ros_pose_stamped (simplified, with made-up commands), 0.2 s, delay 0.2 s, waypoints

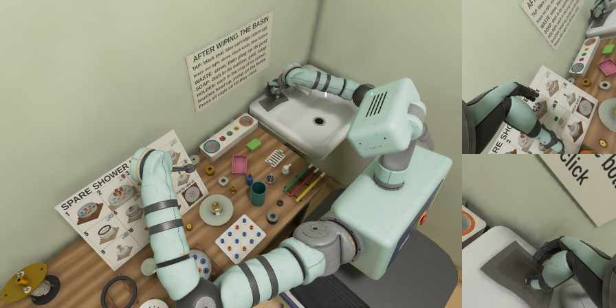R 677 -274 95, 0 1 -100, 98 -17 0, 31, tips 13 18 104, 20 61 105, 5 61 105. L 520 382 314, 0 0 -100, -94 34 0, 81, tips 13 10 103, 18 -89 104, 3 -90 105. Base. Camera 67 517 968, 46 -39 -80, -68 -73 -4
right_pose: {position: {x: 0.6765, y: -0.2743, z: 0.0948}, orientation: {x: -0.766, y: -0.643, z: -0.002, w: 0.002}}
right_gripper: {position: 0.0305}
right_thumb: {thumb_x: 0.0126, thumb_y: 0.0176, thumb_z: 0.1043}
right_index: {index_x: 0.0201, index_y: 0.0608, index_z: 0.1049}
right_middle: {middle_x: 0.0054, middle_y: 0.0606, middle_z: 0.1053}
left_pose: {position: {x: 0.5196, y: 0.3819, z: 0.3141}, orientation: {x: 0.573, y: -0.819, z: -0.001, w: 0.000}}
left_gripper: {position: 0.0806}
left_thumb: {thumb_x: 0.0127, thumb_y: 0.0103, thumb_z: 0.1033}
left_index: {index_x: 0.0178, index_y: -0.0890, index_z: 0.1043}
left_middle: {middle_x: 0.0034, middle_y: -0.0895, middle_z: 0.1052}
base: {forward: 0.0000, left: 0.0000, turn_left: 0.000}

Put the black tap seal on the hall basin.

right_pose: {position: {x: 0.6767, y: -0.2742, z: 0.1005}, orientation: {x: -0.766, y: -0.643, z: -0.002, w: 0.002}}
right_gripper: {position: 0.0304}
right_thumb: {thumb_x: 0.0126, thumb_y: 0.0182, thumb_z: 0.1042}
right_index: {index_x: 0.0202, index_y: 0.0606, index_z: 0.1049}
right_middle: {middle_x: 0.0054, middle_y: 0.0605, middle_z: 0.1053}
left_pose: {position: {x: 0.5200, y: 0.3815, z: 0.3144}, orientation: {x: 0.571, y: -0.821, z: 0.000, w: 0.006}}
